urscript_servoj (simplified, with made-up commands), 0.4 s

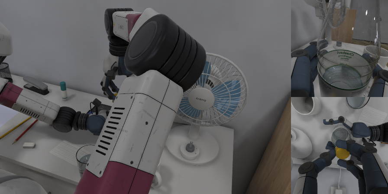R joints 155 10 46 73 144 79 117, 649 -88 241, 0 0 -100, -22 97 0, 24, tips 0 -15 144, 23 2 141, 0 27 147, -23 1 141. L joints 112 20 56 87 -106 35 107, 664 -122 111, 23 -97 0, -97 -23 0, 73, tips 0 58 145, 23 -32 150, 0 -33 150, -23 -33 150. Torso joints 107. Camera 52 -351 660, 81 24 -54, 32 -95 6
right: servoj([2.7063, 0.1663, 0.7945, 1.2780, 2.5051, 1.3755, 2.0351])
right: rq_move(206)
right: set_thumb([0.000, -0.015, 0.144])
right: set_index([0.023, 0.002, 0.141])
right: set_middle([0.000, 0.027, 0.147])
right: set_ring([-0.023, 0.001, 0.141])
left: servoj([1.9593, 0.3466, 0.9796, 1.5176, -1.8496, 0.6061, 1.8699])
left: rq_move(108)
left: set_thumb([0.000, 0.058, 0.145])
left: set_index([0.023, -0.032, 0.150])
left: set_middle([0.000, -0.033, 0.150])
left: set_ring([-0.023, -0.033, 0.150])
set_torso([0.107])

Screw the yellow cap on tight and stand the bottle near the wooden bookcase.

right: servoj([2.7038, 0.2890, 0.9482, 1.2726, 2.3796, 1.5288, 2.0668])
right: rq_move(236)
right: set_thumb([0.000, 0.005, 0.135])
right: set_index([0.023, 0.001, 0.141])
right: set_middle([0.000, -0.010, 0.132])
right: set_ring([-0.023, 0.000, 0.141])
left: servoj([1.9794, 0.4250, 0.9542, 1.5942, -1.8706, 0.6235, 1.8589])
left: rq_move(83)
left: set_thumb([0.000, 0.057, 0.145])
left: set_index([0.023, -0.045, 0.149])
left: set_middle([0.000, -0.045, 0.149])
left: set_ring([-0.023, -0.046, 0.149])
